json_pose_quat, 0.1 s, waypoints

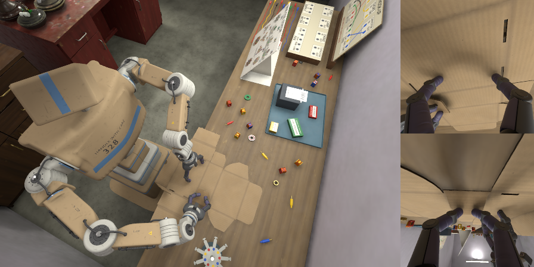R 532 -72 831, 0 69 -73, -100 0 0, 15, tips 0 -16 146, 0 16 147. L 452 31 818, 22 -5 -97, 18 98 -1, 95, tips 0 56 146, 0 -56 147. Base. Camera 605 -187 1785, -20 39 -90, 91 41 -3
{"right": {"position": [0.532, -0.072, 0.831], "rotation": [0.261, -0.656, 0.658, 0.262], "gripper": 0.015, "thumb": [0.000, -0.016, 0.146], "index": [0.000, 0.016, 0.147]}, "left": {"position": [0.452, 0.031, 0.818], "rotation": [0.112, 0.089, 0.990, -0.013], "gripper": 0.095, "thumb": [0.000, 0.056, 0.146], "index": [0.000, -0.056, 0.147]}, "base": [0.000, 0.000, 0.000]}

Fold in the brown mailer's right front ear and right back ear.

{"right": {"position": [0.533, -0.066, 0.823], "rotation": [0.261, -0.655, 0.660, 0.260], "gripper": 0.016, "thumb": [0.000, -0.017, 0.146]}, "left": {"position": [0.451, 0.032, 0.810], "rotation": [0.113, 0.091, 0.989, -0.010], "gripper": 0.093, "thumb": [0.000, 0.054, 0.147]}}
